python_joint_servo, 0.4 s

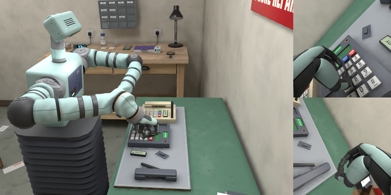R joints 74 99 -65 108 116 -57 19, 495 -360 214, 0 0 -100, 91 42 0, 0, tips 15 33 90, 17 42 91, 6 37 57. L joints 94 18 -90 102 80 -102 145, 431 -85 65, 0 -3 -100, -100 -4 0, 9, tips 14 -24 90, 14 -55 92, 5 -36 62. Torso joints 258. Base. Camera 578 -1141 756, -10 90 -43, 99 10 -3
right.servo_j([1.286, 1.720, -1.135, 1.888, 2.018, -0.989, 0.327])
right.gripper.move(0.000)
right.move_thumb(0.015, 0.033, 0.090)
right.move_index(0.017, 0.042, 0.091)
right.move_middle(0.006, 0.037, 0.057)
left.servo_j([1.648, 0.314, -1.567, 1.773, 1.401, -1.787, 2.531])
left.gripper.move(0.009)
left.move_thumb(0.014, -0.024, 0.090)
left.move_index(0.014, -0.055, 0.092)
left.move_middle(0.005, -0.036, 0.062)
torso.move(0.258)
base.move(0.000, 0.000, 0.000)

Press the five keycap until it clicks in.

right.move_thumb(0.015, 0.035, 0.089)
right.move_index(0.017, 0.041, 0.090)
left.servo_j([1.641, 0.305, -1.572, 1.762, 1.391, -1.782, 2.529])
left.gripper.move(0.002)
left.move_thumb(0.014, -0.029, 0.090)
left.move_index(0.014, -0.050, 0.092)
